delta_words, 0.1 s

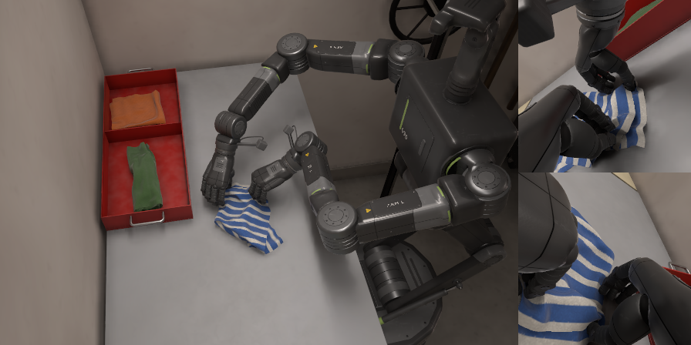R -102 1217 868, -1 100 -4, -34 -4 -94, 41, tips 16 16 124, 21 72 125, 4 72 125, -12 72 121, -28 74 109. L 2 1203 867, -22 97 -8, 91 24 34, 0, tips 16 -39 125, 21 -53 126, 4 -53 126, -13 -47 122, -27 -48 109. Base. Camera 1234, 0 79 62, 100 0 0

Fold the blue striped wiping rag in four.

R right 2 down 1 away 3 tipaway 0 close 41t502538490i500484496m500491498r500496500l500496500 L right 0 open 1t505457475i497525488m501513493r500500500l500499500 B500500500
